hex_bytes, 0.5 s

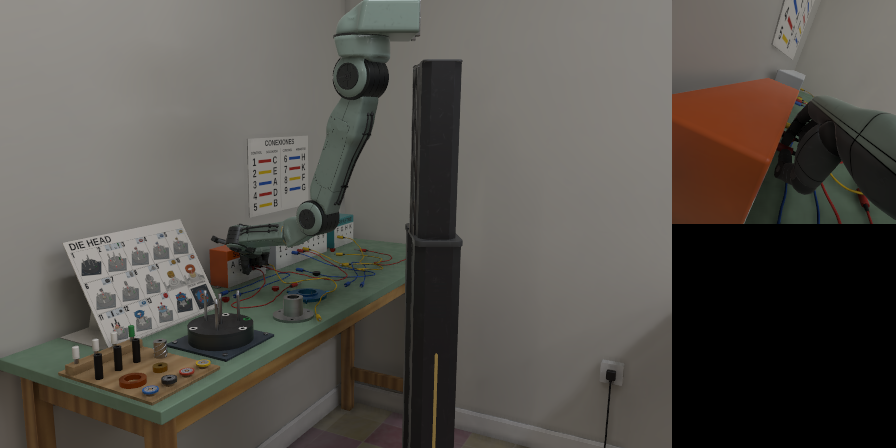R -302 543 2122, -12 89 44, 46 -34 82, 0, tips 20 42 128, 25 67 131, 8 54 76, -14 52 67. Base. Camera 586, 0 18 98, 100 0 0

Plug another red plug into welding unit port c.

7408067CE8008077F8FFF800800800800800800800800800800800800800800800
